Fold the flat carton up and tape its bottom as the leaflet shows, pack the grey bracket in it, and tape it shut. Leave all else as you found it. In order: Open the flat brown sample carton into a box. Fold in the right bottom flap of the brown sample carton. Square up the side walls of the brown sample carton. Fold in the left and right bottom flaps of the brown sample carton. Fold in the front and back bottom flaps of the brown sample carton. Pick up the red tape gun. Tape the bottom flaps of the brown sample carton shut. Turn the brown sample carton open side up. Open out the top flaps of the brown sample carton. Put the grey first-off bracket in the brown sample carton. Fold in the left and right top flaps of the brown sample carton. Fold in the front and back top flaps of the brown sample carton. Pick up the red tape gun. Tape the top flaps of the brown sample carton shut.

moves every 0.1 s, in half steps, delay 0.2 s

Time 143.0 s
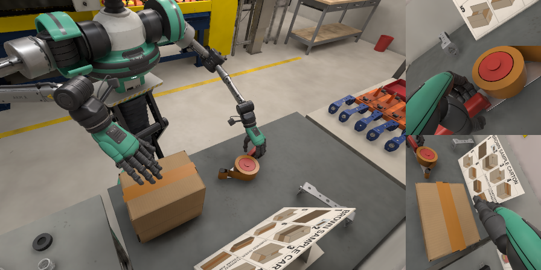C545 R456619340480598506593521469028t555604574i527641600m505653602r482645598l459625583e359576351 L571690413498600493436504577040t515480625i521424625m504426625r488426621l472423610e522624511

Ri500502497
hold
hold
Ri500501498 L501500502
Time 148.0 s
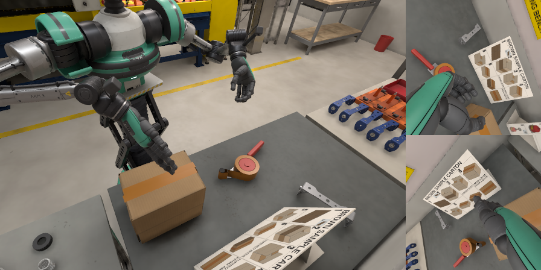C545 R490600353585529543515566426028t555604574i527641600m505653602r482645598l459625583e361578350 L539600404462529412426434510039t515480625i521426625m504426625r488426621l472423610e526616519

hold
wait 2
Lt508497500i500494500m500498501
Lt534480496i502477499m500485503r499492502l500498500
Lt550459482i504451487m500463501r498476502l497492499
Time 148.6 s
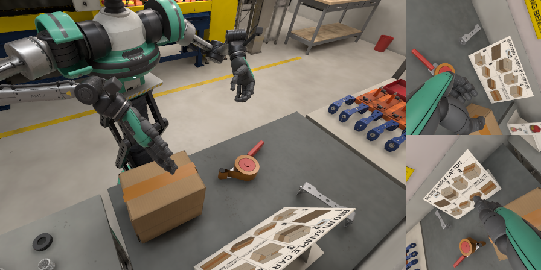C545 R490600353585529543515566426028t555604574i527641600m505653602r482645598l459625583e361577350 L539600404462530413426434510039t515480625i521426625m504426625r488426621l472423610e526616519

Lt543442465i505444476m500434483r496448490l492473491
Lt512438456m501445480r496446481l490465484
Lt487453466r497463481l492469482
Lt486476483i501492492m501489491r499485488l496483487
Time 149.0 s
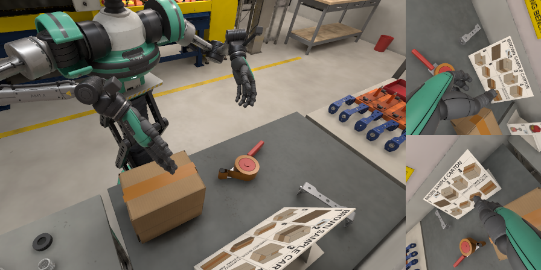C545 R490600353585529543515566426028t555604574i527641600m505653602r482645598l459625583e361577350 L539600404462530413426434510046t567442609i525378615m503385626r486398623l469412608e526616519

Lt491491494i501495494m500492492r499492492l498492493
Lt496498499r500494493l499495494
Lt498499500m500496496 B500499494
Lr500498498 B499495479
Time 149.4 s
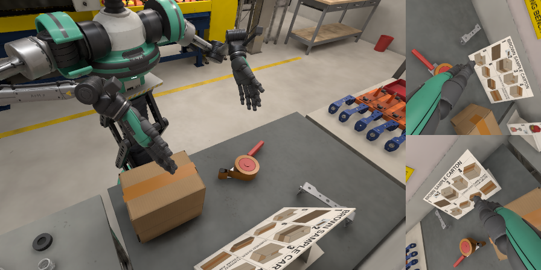C545 R490600353585529543515566426028t555604574i527641600m505653602r482645598l459625583e361577350 L539600404462530413426434510028t558397575i527358599m504351606r483360602l461380589e526616519

R499500498500502500500 B497490461
B496485446
Lt501500500 B495483437
B495482434
